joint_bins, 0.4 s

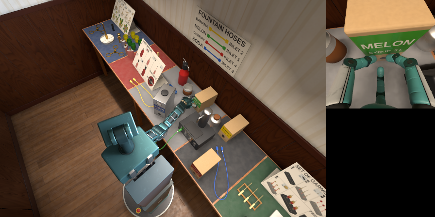R joints 80 41 48 26 -20 113, 180 -700 81, -20 -68 -71, -73 58 -35, 28, tips 0 -20 151, 20 12 152, -20 12 152. Torso joints 714. Base. Camera -241 62 1374, 37 -36 -86, -67 -74 2

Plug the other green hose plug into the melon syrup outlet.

128 128 128 127 128 129 69 128 126 129 128 128 128 128 128 128 128 128 128 128
